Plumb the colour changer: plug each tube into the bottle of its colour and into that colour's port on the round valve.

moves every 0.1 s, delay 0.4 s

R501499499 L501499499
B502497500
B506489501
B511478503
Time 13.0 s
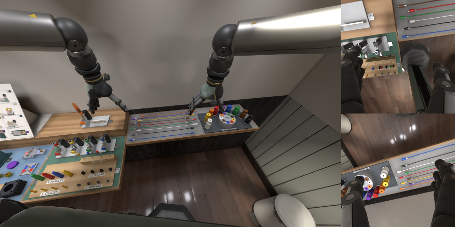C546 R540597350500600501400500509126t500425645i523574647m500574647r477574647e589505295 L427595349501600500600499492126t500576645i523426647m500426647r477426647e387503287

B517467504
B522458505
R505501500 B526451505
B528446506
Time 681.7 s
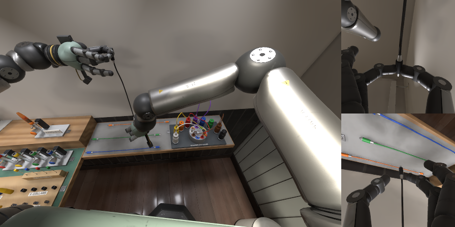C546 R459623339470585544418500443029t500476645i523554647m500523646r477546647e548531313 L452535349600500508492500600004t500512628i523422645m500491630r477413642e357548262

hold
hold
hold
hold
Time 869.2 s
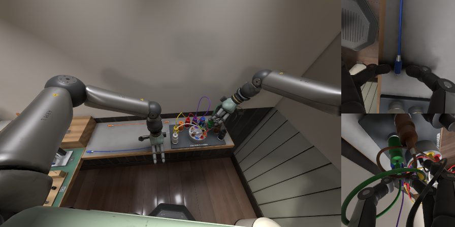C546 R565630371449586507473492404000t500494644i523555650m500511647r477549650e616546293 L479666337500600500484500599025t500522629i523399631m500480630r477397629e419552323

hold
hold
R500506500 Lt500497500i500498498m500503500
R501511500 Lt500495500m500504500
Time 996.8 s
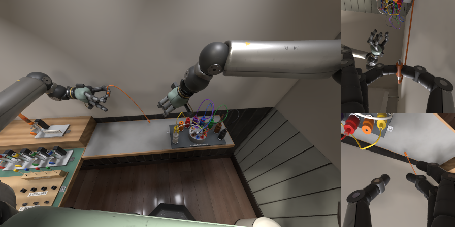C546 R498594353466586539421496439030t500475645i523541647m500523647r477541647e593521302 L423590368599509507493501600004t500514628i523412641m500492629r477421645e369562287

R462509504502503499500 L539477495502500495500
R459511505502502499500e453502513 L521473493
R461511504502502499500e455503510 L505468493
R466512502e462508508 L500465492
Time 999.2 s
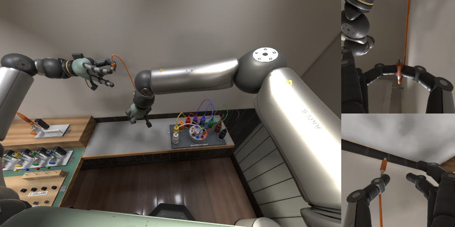C546 R457614358470585544418500443030t500475645i523541647m500523647r477541647e549531313 L444552363600500507493500600004t500514628i523412641m500492629r477421645e368574281

hold
hold
hold
hold
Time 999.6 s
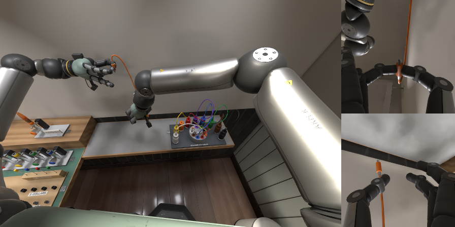C546 R457614358470585544418500443030t500475645i523541647m500523647r477541647e549531313 L444552363600500507493500600004t500514628i523412641m500492629r477422645e368574281

hold
hold
hold
hold
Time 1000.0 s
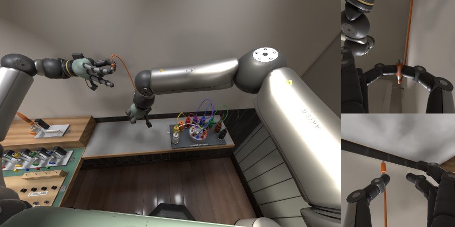C546 R457614358470585544418500443030t500475645i523541647m500523647r477541647e549531313 L444552363600500507493500600004t500514628i523412641m500492629r477422645e368574281

hold
hold
hold
hold
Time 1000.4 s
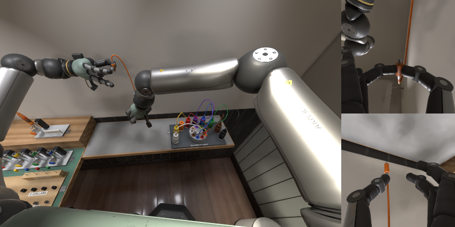C546 R457614358470585544418500443030t500475645i523541647m500523647r477541647e549531313 L444552363600500507493500600004t500514628i523412641m500492629r477422645e368574281

hold
hold
hold
hold
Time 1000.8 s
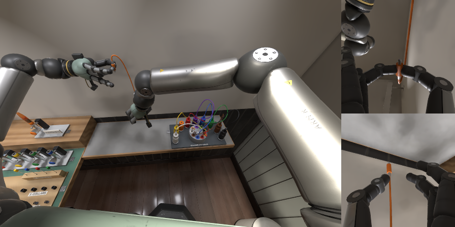C546 R457614358470585544418500443030t500475645i523541647m500523647r477541647e549531313 L444552363600500507493500600004t500514628i523412641m500492629r477422645e368574281

hold
hold
hold
hold
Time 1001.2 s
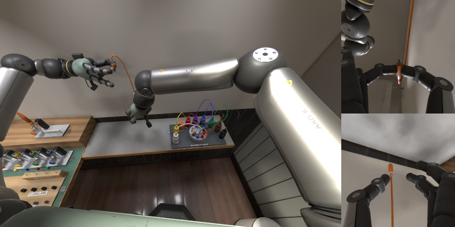C546 R457614358470585544418500443030t500475645i523541647m500523647r477541647e549531313 L444552363600500507493500600004t500514628i523412641m500492629r477422645e368574281

hold
hold
hold
hold
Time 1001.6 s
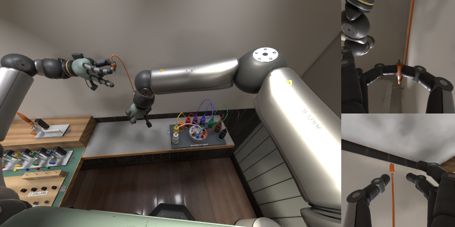C546 R457614358470585544418500443030t500475645i523541647m500523647r477541647e549531313 L444552363600500507493500600004t500514628i523412641m500492629r477422645e368574281

hold
hold
hold
hold
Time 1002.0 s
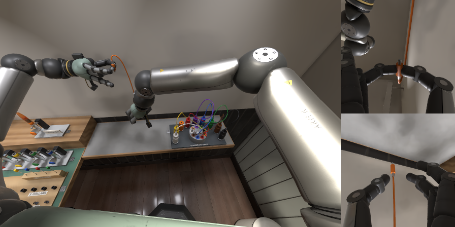C546 R457614358470585544418500443030t500475645i523541647m500523647r477541647e549531313 L444552363600500507493500600004t500514628i523412641m500492629r477422645e368574281

hold
hold
hold
hold
